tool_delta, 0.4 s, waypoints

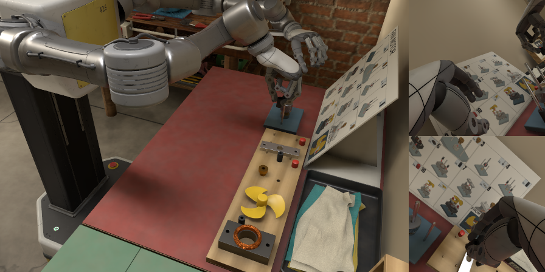R 203 521 805, -1 100 0, 95 0 -31, 6, tips 17 38 134, 25 61 135, 7 61 135, -11 45 63. L 343 557 1053, 19 69 -70, -33 72 61, 39, tips 14 -23 134, 25 -79 136, 7 -79 135, -11 -80 132. Base. Camera 677, 0 63 78, 100 -1 0

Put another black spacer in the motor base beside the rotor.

R562508492499501489494t500506499i499497499m500497499r500500501 L500500500t500500500m500500500 B500500500
